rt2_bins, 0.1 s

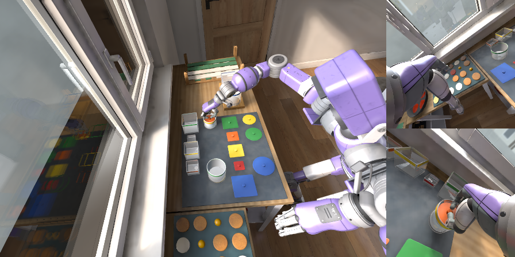R 607 -374 68, 4 0 -100, 100 0 4, 3, tips 17 34 107, 18 59 109, 7 45 62, -10 43 56. L 407 271 338, 0 0 -100, -100 0 0, 96, tips 15 12 123, 21 -106 124, 4 -106 125, -13 -107 122. Base. Camera 626 380 915, 8 -63 -77, -99 5 -13

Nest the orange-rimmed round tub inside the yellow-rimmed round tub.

0 128 128 128 128 128 128 255 128 128 128 128 128 128 128 128 128 128 128 128 128 128 128 128 128 128 0 128 128 128 128 128 128 128 128 128 128 128 128 128 128 128
